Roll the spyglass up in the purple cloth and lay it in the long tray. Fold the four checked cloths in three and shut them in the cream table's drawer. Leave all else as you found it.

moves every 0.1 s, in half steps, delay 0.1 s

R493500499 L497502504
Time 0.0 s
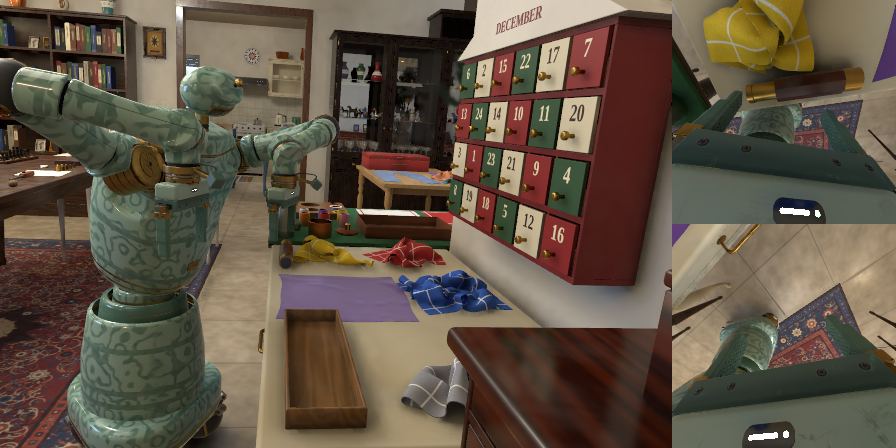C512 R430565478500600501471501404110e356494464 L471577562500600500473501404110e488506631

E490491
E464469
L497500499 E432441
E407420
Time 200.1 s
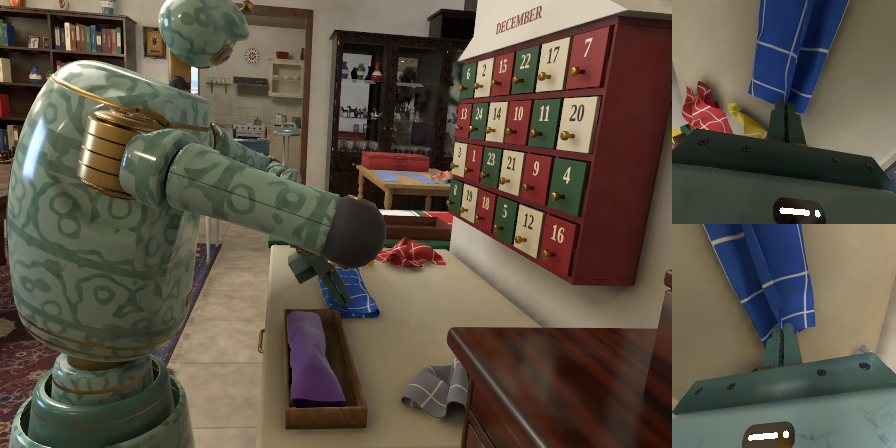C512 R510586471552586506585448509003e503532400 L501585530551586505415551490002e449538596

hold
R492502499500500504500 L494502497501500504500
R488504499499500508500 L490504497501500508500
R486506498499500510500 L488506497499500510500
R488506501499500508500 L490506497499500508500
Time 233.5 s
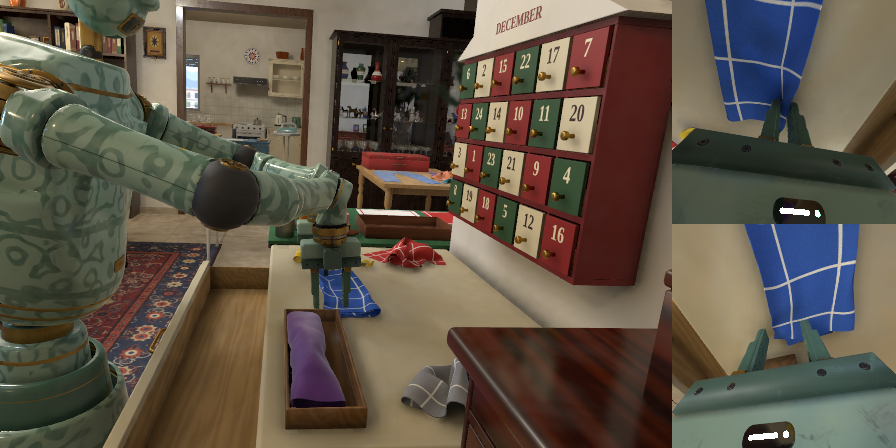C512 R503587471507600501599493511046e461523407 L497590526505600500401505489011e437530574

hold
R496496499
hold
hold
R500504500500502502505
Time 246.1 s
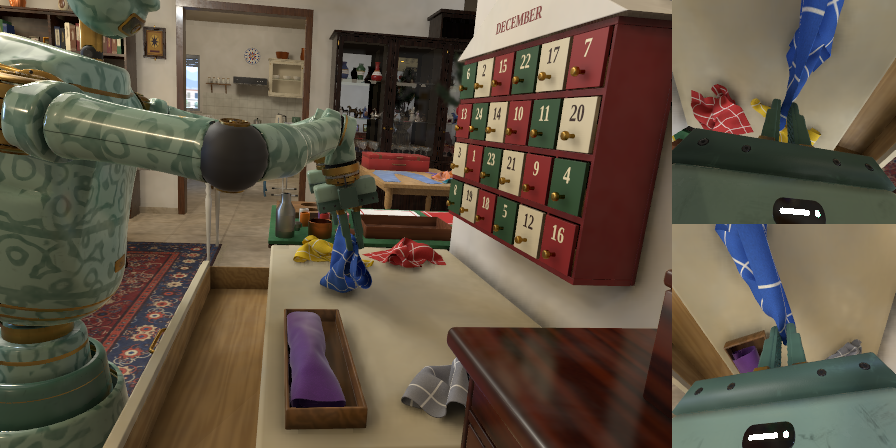C512 R512561472522597502597478511009e463513406 L506561527522598503403522489011e440518576

R456548494499500508500 L459548493499500508500
R452546494499500508500 L452546494499500508500
R450546494499500510500 L448544493499500508500
R450544494499500510500 L450542494499500510500
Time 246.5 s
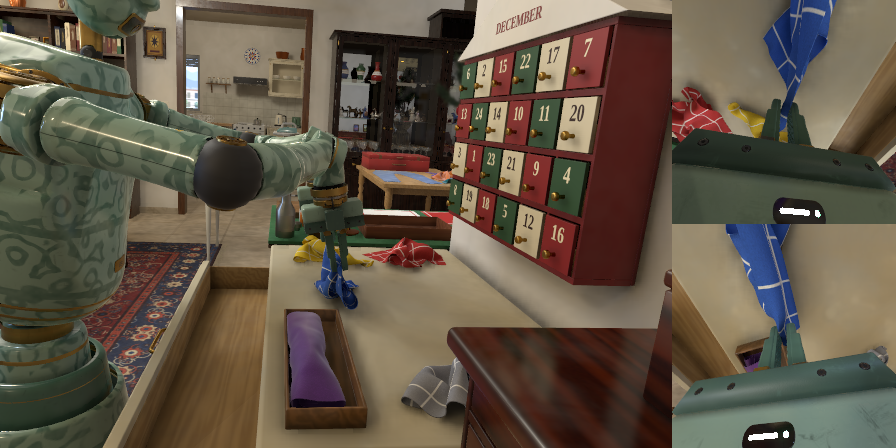C512 R504571471517599502598483511009e461518403 L498571526516599502402516489011e437523579

R454542494499500510500 L456542494499500510500
R458542495499500510500 L458542495499500510500
R464538495499500510500 L464538495499500510500
R468536496499500510500 L468536496498500512500
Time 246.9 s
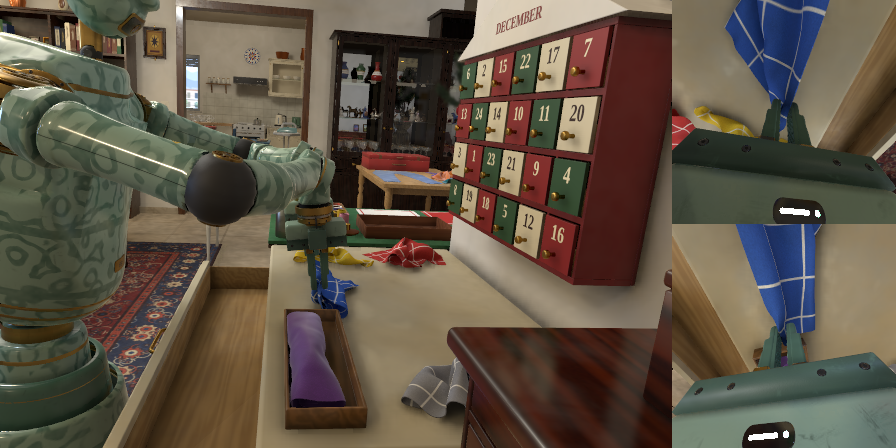C512 R495580470509600501599491511010e460523402 L489580525509600501401509489011e435527580

R470534496498500512500 L470534496499500510500
R474532497499500510500 L474530497499500510500
R480522497499500508500 L480522497499500508500
R486512496 L486514498
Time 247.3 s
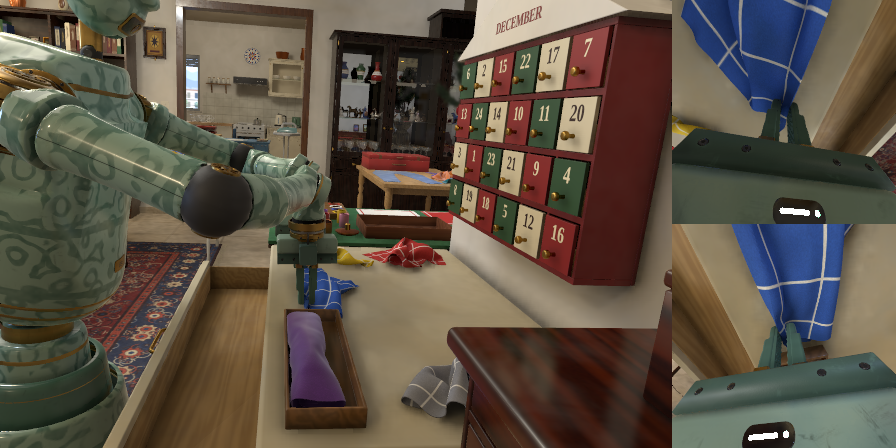C512 R490587470502600500599498511010e459526402 L484587524502600500401502489011e434530580

R492506497 L492506499500500502500
R496502499
hold
hold
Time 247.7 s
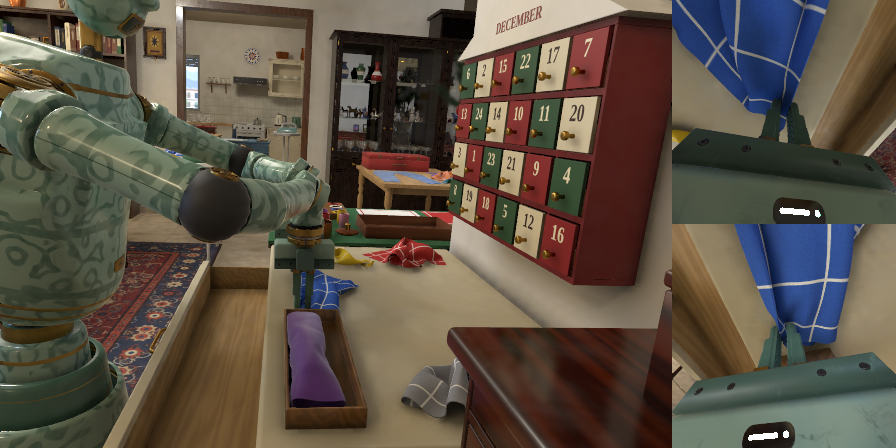C512 R489588469501600500599499512010e459526402 L483588524500600500401500489011e434530580

R494500499500500500531 L494500499500500500529
R490500499 L490500499
R488500498 L488500498
R490498499 L490500499
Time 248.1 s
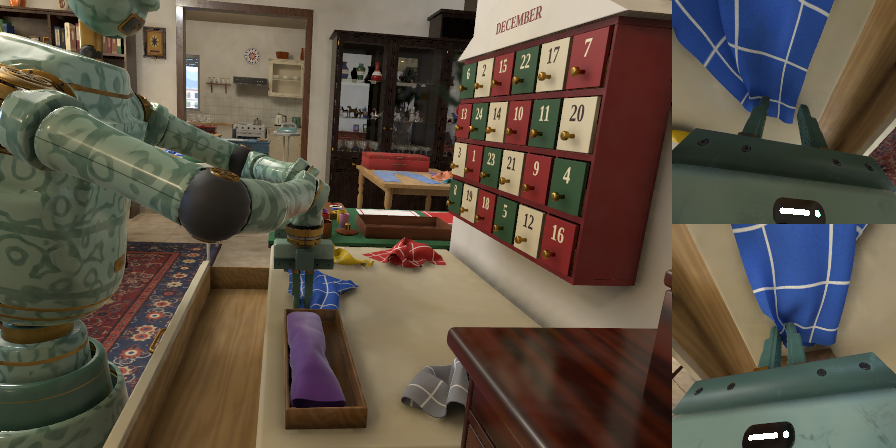C512 R489588469501600500599499512010e459526402 L482588524500600500401500489040e433530580

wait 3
R496500499
hold
hold
R492498497 L492496501
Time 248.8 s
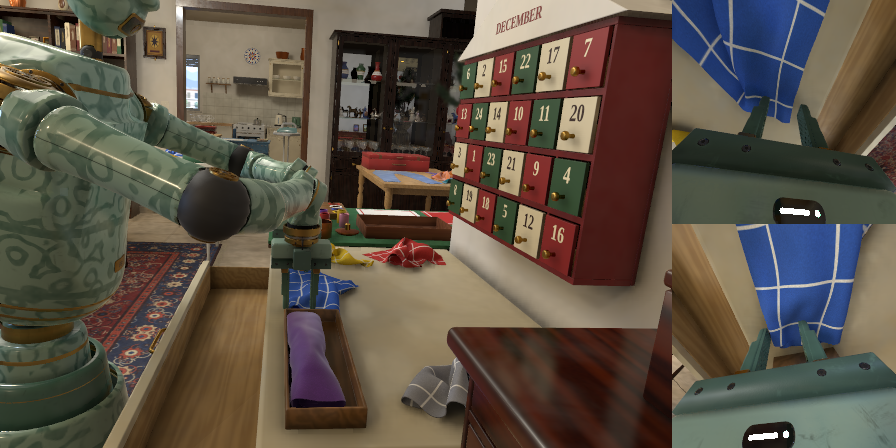C512 R488588469500600500599500512041e458526401 L482588524500600500401500489040e433530580

R489494495 L488494500
R489488495 L488488502
R490484497 L488484502
R492480497 L492480503
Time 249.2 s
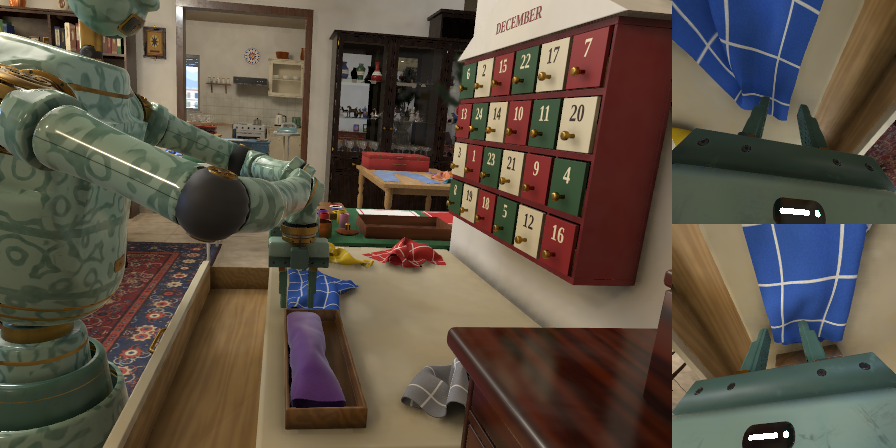C512 R486587468501600500599499512041e458525400 L480586524500600500401500489040e433529582

R494478497 L496478501
R496480499 L498480500
R498486500 L496486498
R498492500
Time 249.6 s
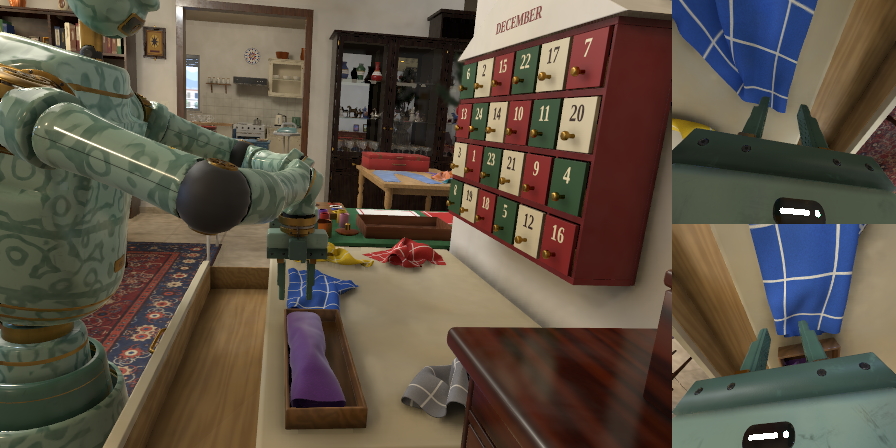C512 R486582468501600500599499512041e459522399 L480582525500600500401500489040e433526583

hold
L498498500
hold
R496502499500502500493 L498500500500500498494
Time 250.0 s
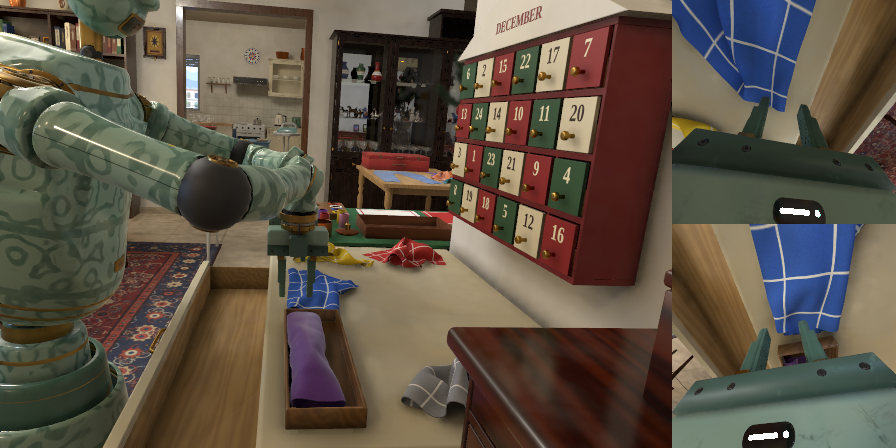C512 R486582468500600500599500512041e459522399 L480582525500600500401500489040e433526583

R496506499500502498500 L500508502
R496512499501500496500 L501514506500500500500
R494520499501500492500 L503524508500500502500
R494528499502500488500 L505530511
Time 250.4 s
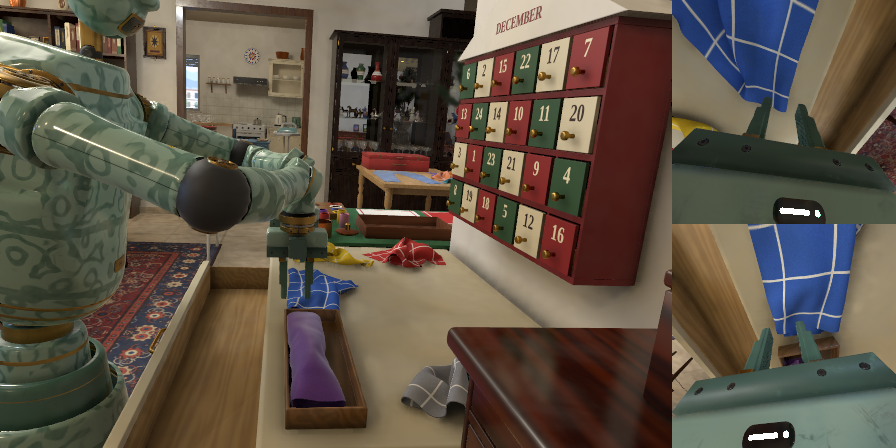C512 R486583468502600500599498511034e459524399 L480584526500600500401500489034e433528583

R494528499501500490500 L503530508
R496522498501500494500 L499524504500498500500
R496518499501500496500 L498518500
R496514499 L496514498500500500500
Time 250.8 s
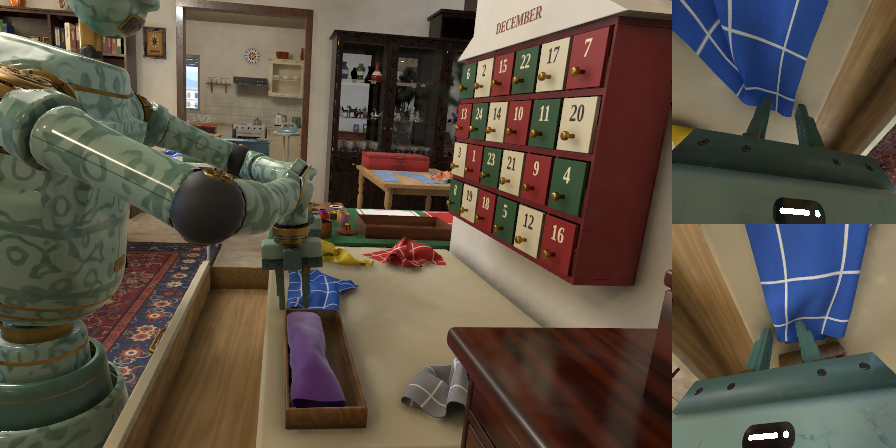C512 R486589468508600501599492511034e457527398 L481590527499600500401499488034e432531582

R496508499 L496508499
R496504499
hold
L498502500
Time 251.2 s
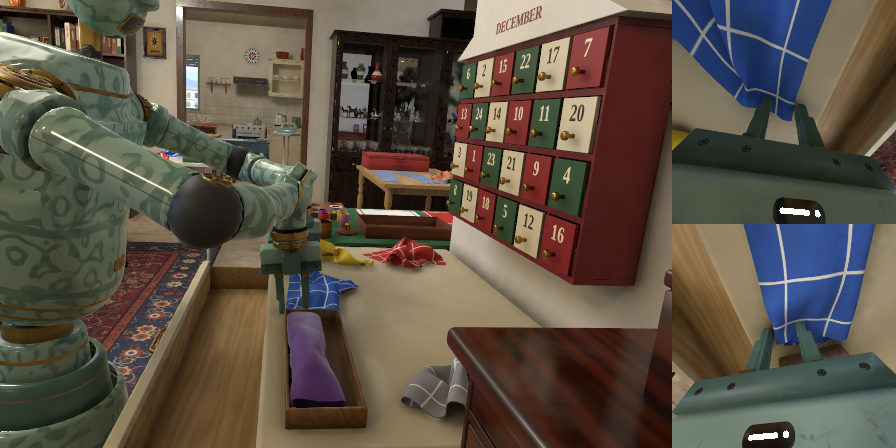C512 R486590468509600501599491511033e457528398 L481591527499600500401499489034e432531582

hold
hold
R496504499500500500485 L496502499500500500484
hold
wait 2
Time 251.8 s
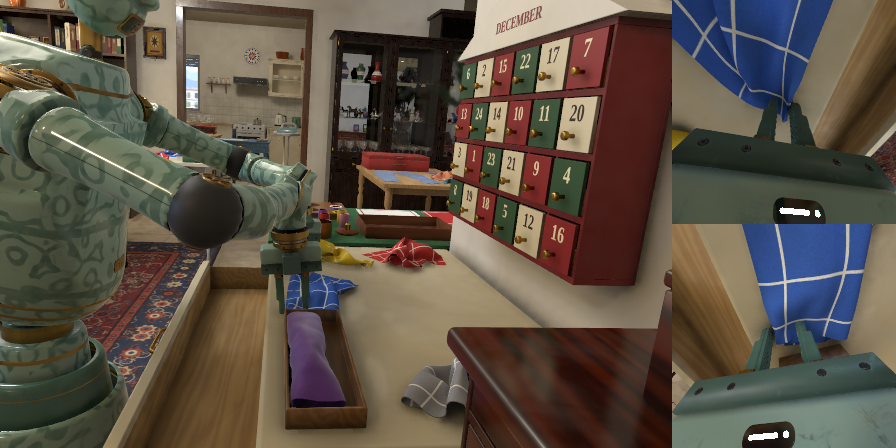C512 R486590468509600501599491511033e457528398 L481591527499600500401499489018e432531582

hold
R496504499500500500497
hold
hold
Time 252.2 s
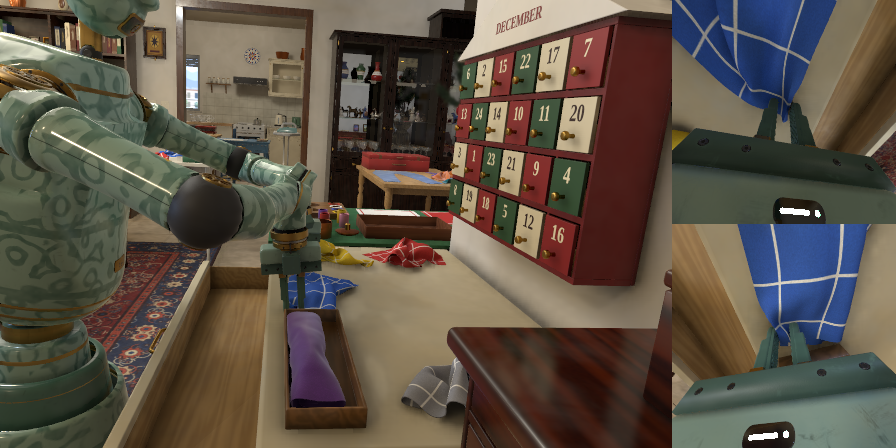C512 R486590468509600501599491511017e457528398 L481591527499600500401499489018e432531582

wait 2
R496504499500500500491 L498502500500500500491
R496504499500500500491 L498502500500500500491
R496504499500500502494 L496502499500500502492
R496504499500500502494 L496502499
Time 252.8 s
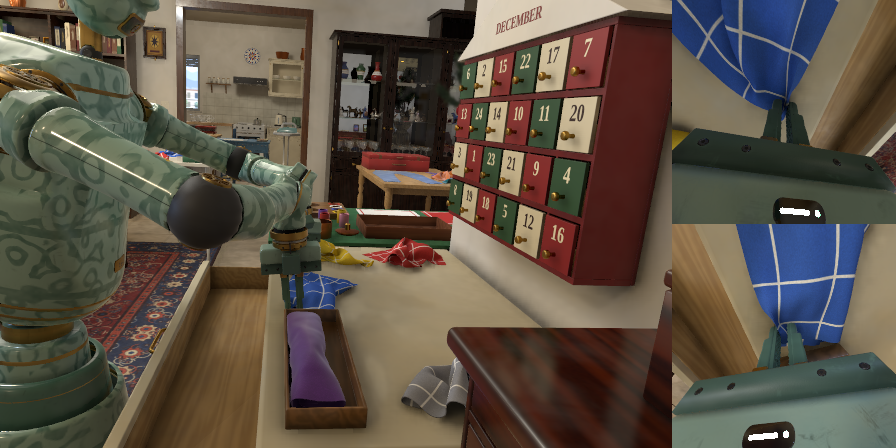C512 R486590468509600501599491511010e457528398 L481591527499600500401499489007e432531582

R496504499500500500495 L498502500500500500495
R496504499500500500495
R496504499500500502495
hold
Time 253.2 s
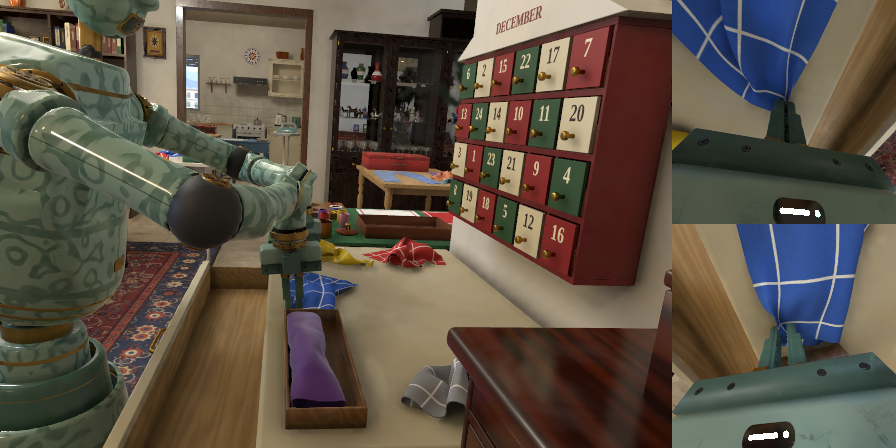C512 R486590468509600501599491511010e457528398 L481591527499600500401499489003e432531582

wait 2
R498500500 L498498500
R500494500 L500492500
R504486501 L504482501e510504481
R508476501 L506474501
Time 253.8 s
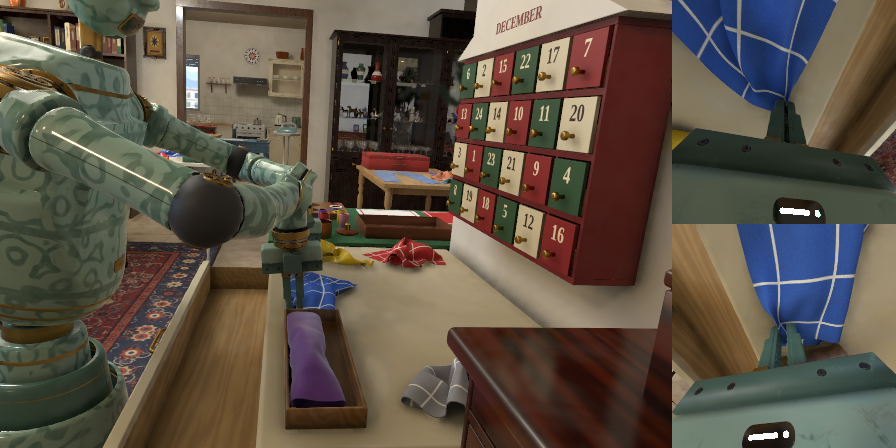C512 R486589468508600501599492511009e457527398 L482590527499600500401499489003e432531582

R510470501 L506472501
R510470501 L508470501
R510470501 L506470501
R510472501 L506472501
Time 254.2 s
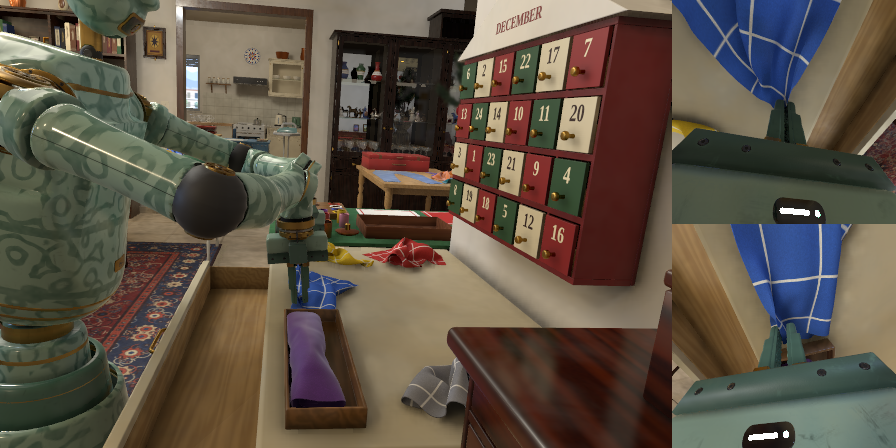C512 R489583468508600501599492511009e459523398 L484584527499600500401499489003e433528582

R506478501 L504478501
R502488500 L500486500
R500494500
L498498500
